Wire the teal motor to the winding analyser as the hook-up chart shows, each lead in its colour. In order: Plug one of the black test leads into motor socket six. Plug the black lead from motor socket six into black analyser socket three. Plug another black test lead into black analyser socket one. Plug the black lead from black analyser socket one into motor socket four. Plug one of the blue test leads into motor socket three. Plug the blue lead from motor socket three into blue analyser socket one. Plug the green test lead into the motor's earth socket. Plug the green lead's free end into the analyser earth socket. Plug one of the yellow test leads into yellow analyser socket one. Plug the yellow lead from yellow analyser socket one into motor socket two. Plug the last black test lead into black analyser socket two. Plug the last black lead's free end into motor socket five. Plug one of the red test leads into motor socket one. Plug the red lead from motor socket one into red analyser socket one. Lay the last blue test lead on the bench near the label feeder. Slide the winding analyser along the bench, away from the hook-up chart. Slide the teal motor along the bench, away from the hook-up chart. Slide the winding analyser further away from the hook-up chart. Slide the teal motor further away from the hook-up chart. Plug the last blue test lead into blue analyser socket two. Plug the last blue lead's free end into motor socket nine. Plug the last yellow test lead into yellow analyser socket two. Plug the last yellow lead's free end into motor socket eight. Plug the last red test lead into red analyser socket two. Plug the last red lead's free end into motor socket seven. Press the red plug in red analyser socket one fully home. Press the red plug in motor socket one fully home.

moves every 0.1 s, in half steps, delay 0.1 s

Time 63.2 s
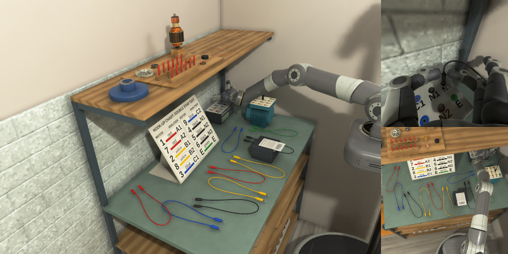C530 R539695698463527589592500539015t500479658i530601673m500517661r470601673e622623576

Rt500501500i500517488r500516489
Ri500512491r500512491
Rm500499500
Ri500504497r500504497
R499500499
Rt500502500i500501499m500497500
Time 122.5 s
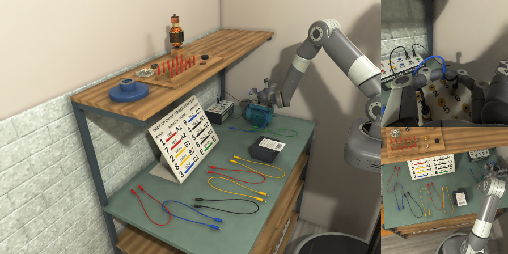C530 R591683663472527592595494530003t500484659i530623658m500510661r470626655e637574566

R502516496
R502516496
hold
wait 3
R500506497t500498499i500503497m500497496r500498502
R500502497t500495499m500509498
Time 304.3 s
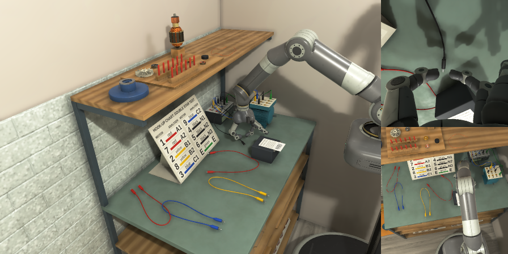C530 R561719596505600501596495528021t500477658i530625657m500520660r470623658e604582541

R497540508
R500530503501502501500
R500524500
R500514500
Rt500501500
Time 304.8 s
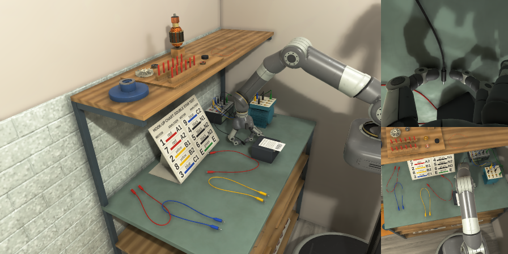C530 R561727598505600501596495526020t500477657i530625657m500520660r470623658e602587543

Rt500500501
hold
Rt500503501m500496500
Rt500504501m500495500
Rt500504501m500495500
Rt500504501m500495500
Rm500495500
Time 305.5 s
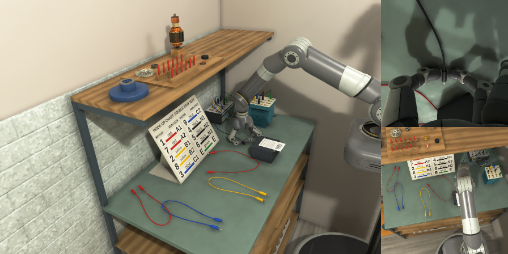C530 R561727598504600502596495526011t500481657i530625657m500515660r470623658e602587543

Rt500503501m500495500
Rt500499500m500499499
Rt500504497i500497503m500491494r500499500
Rt500510493i500493506m500482488r500496503
Rt500515490i500493506m500476483r500493506
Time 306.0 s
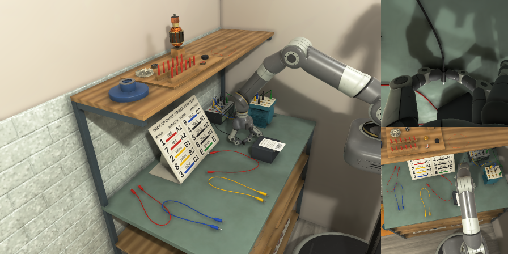C530 R561727598505600502596495526005t500483657i530622659m500511659r470619662e602587543

Rt500514491i500492506m500478485r500493505
Rt500514493i500492506m500478487r500495504
Rt500514493i500492506r500495504
Ri500492505r500493505
Rt500512494i500492505m500481489r500496503
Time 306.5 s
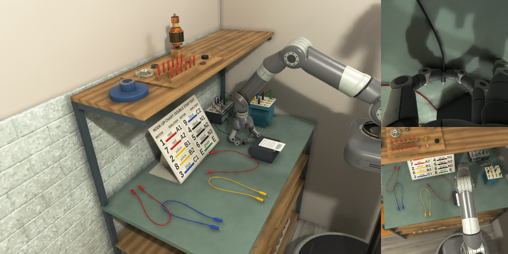C530 R561727598505600502596495526003t500484657i530612667m500510659r470612667e602587543

R500498500t500510495i500492505m500484491r500498501
R503478503499500501500t500509495i500493504m500486491r500501499
R511452506500500503500
R529432514511500512500
R544426519519500521500t500510494m500484490r500505496
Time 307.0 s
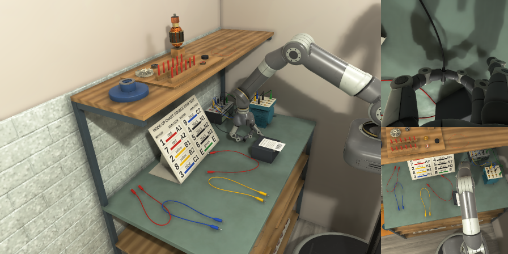C530 R563720599504600503597496526003t500484657i530603672m500510660r470607671e604583542

R552430521523502525500t500512494m500482489
R553442522524504527500
R550450522524506527500t500513493i500499501m500481488r500505497
R549454520526508528500i500498501m500480487
R547458516526510528500
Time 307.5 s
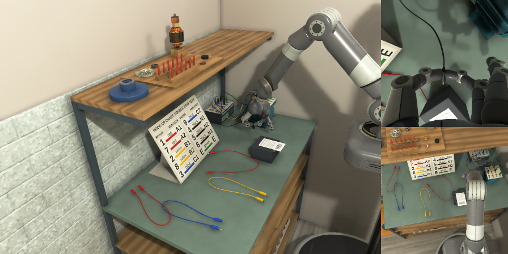C530 R576703605480594526596514523003t500485657i530603672m500510660r470608671e623560539

R545460513524514527500t500514492i500498501m500478486r500502498
R539460510526516525500
R534462507527520524500t500515491i500498501m500477485r500501499e543478496
R527464503529524520500e505486479
R520466498531526513500t500515490i500497501m500475483r500504497
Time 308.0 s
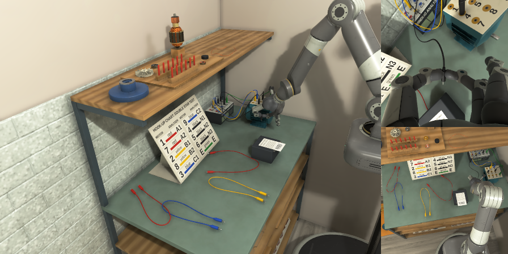C530 R587691609465578552593532514003t500485657i530600674m500511660r470605672e643550541

R516468499531526507500i500497501r500503498
R511470500528526501500
R507472505528528496500t500516490i500498501
R503474506529526490500
R501474507529524487500
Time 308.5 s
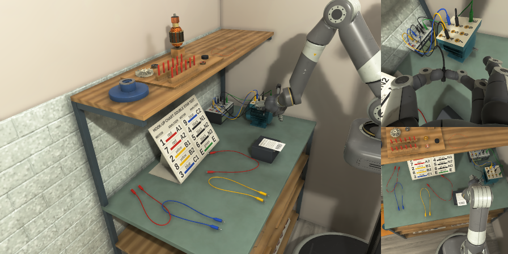C530 R592681610481557580595532500003t500485657i530596675m500511660r470605672e632550530

R501474513529524484500
R498470521531524480500
R495468527534522477500
R497464538534522475500
R499460552535520473500e440552503
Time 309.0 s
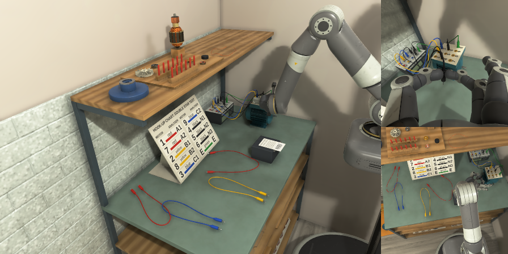C530 R593673615505536593598517488002t500485657i530596676m500511660r470605672e619556525

R498458569534516472500
R501462584532512473500
R502476596522508483500
R504498602512502492500
R507532591
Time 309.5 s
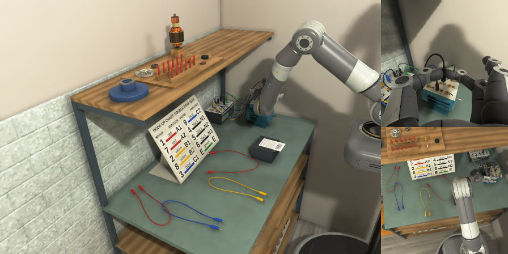C530 R594663640522508597598500478003t500485657i530596676m500511660r470605672e607572532

R507560570e482564552
R501562543e483560540
R501550521500498500500e485544522
R498528507e491524511
Ri500499501m500473482r500503498
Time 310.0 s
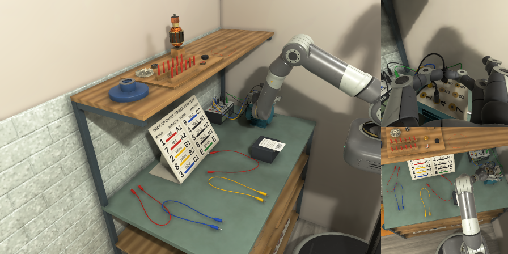C530 R596676651522507597598500478003t500485657i530596676m500511660r470605672e603584541

hold
hold
hold
R499512499
R497524497
R499522501
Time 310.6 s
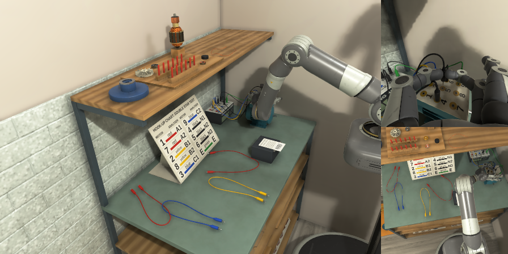C530 R595678651521507597598500479002t500485658i530595677m500510660r470605672e602587542

R501516504
R504510507
R503508506
R499508499
R499512493
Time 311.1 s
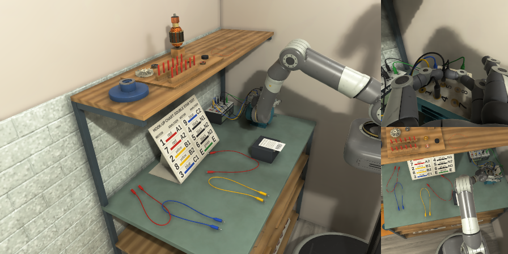C530 R596681652521507597598500479002t500485658i530595677m500510660r470605672e601589543

R499512493
R499512496
R499514496
R499510499t500518489m500473481
hold
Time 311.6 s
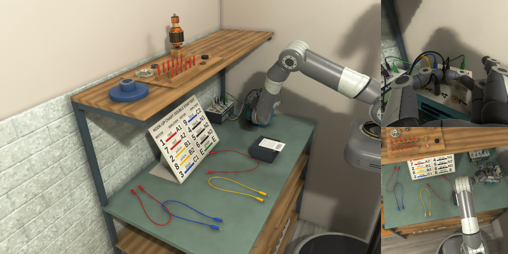C530 R596683651521507598598500479002t500485658i530595677m500510661r470606671e600591543

R499510499
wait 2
R500506500t500516490i500503498m500475483r500497501
R500500500t500508495i500514492m500487491r500507495
Rt500499498i500517491m500502497r500515489
R499498501t500496500i500522486m500507499r500518487
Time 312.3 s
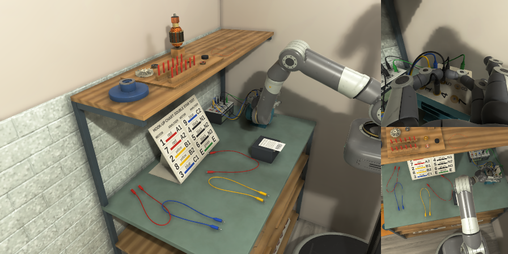C530 R595683651521508598598500479003t500484658i530606671m500511660r470609670e600590542

R499482499t500495500i500518487m500508500
R499468499t500495500m500507501r500505495
R499476499i500507494m500503500r500505496
Rr500505496
Rt500500501m500499500r500505496
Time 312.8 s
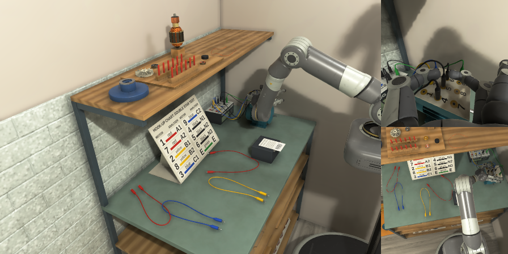C530 R595678651521507597598500479016t500479657i530624658m500518660r470620661e602586541

Rt500501500r500504496
Rt500505500m500496500r500502498
Rt500505500m500495500
Rt500505500m500495500
Rt500504500m500495500
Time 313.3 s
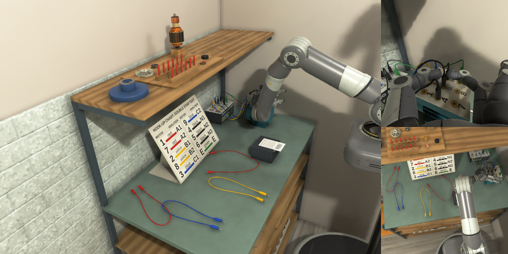C530 R595679651521507597598500479008t500483658i530624657m500514660r470622660e601587541

Rt500504500m500495500
Rt500504500m500495500
Rt500504499m500495500
Rt500505499m500495500
R501502499t500505499m500495500
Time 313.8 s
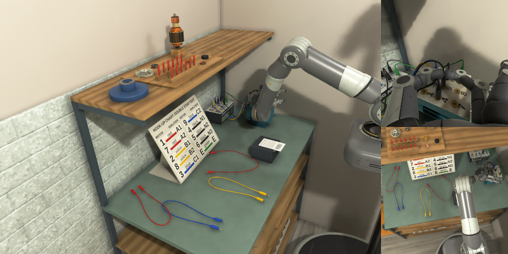C530 R595678651521507597598500479000t500487659i530624657m500508660r470622660e601587541

R500508497t500505499m500500499
R500516497t500505496i500498502m500492495r500501499
R500522497t500505496i500495505r500499500
R500522497i500493506m500490495r500498501
R499530496t500506496i500496503m500489494r500499501
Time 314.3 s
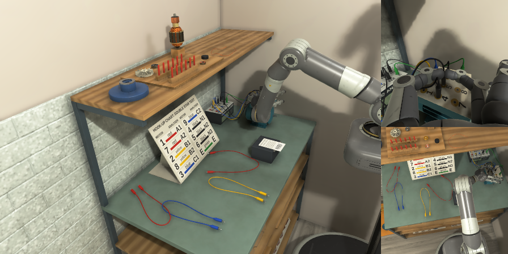C530 R595680651521506598598500479000t500487659i530622659m500509661r470619662e601588542

R499536496i500498501m500489494r500501499
R500532494
R499530493t500507496i500503498m500487493r500501499
R497530494t500508495m500487492r500497502e498514507
R497530497i500503497m500486492r500495503
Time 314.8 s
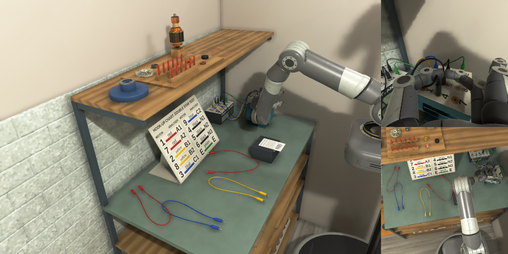C530 R595681650521505598598501479000t500487659i530615665m500508661r470618663e600591542

R500530500
R501530501t500509494i500501499m500485490r500495504
R504530499t500510494i500502498m500484490r500496503
R504528496
R504520496i500503498m500482489
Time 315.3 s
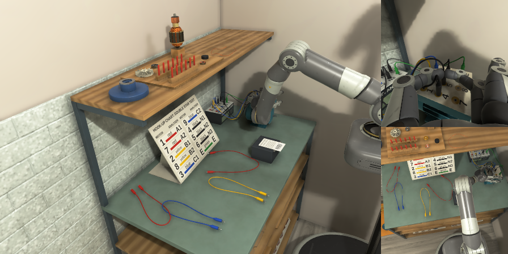C530 R595681651521506598598501479000t500487659i530611668m500508661r470610668e600590542

R500510497t500511493r500497502
Ri500504497m500481488r500497502
R500510497
Rt500513492i500499500m500480486r500497501
hold
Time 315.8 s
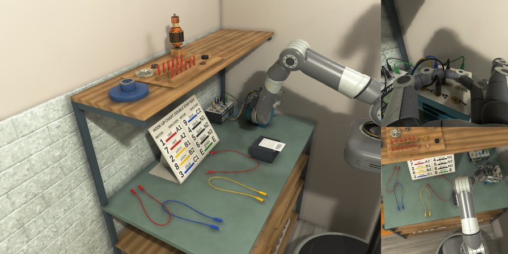C530 R595681650521507598598500479000t500487659i530614666m500508662r470607670e600589542

R500508497i500498502m500479486
R500502500t500508494i500502499m500487490r500505497
R500496500t500498498i500508494m500501496r500512493
Rt500491500i500509492m500511498r500515490
R500496500t500489501i500508493m500513499r500514489
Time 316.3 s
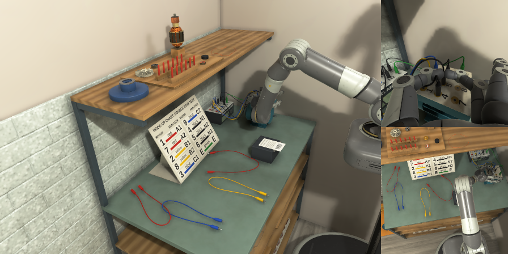C530 R595681651521507597598500479002t500485658i530618663m500510659r470615665e601588542

Rt500490500i500507494m500512501r500510492
R499498499t500492499m500506501
R497490494t500498499i500502498m500501500
R496480487t500501500
R495468477
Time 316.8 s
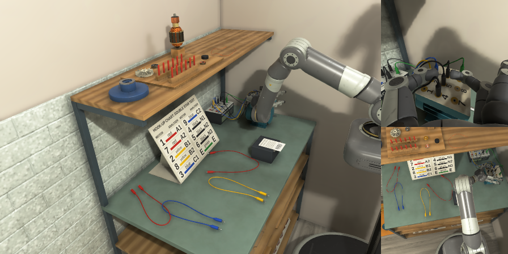C530 R595678649521507597598500479022t500475658i530624657m500521660r470625657e601586540

R494456467t500502500
R492444459t500502499
R488440454t500501500e521444467
R481456452496498504500
R471480451490494504500
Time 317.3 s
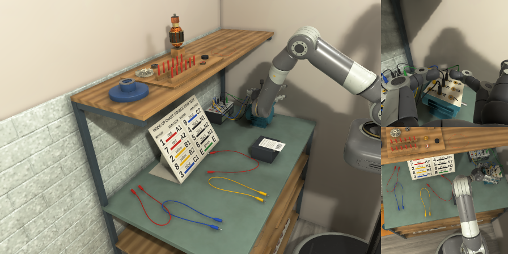C530 R591665638520509598598501480020t500477658i530625657m500521660r470625657e606572532

R449504444481482488500
R432520438475468466500
R426530437474458451500
R427536445478452444500
R430538448484448438500
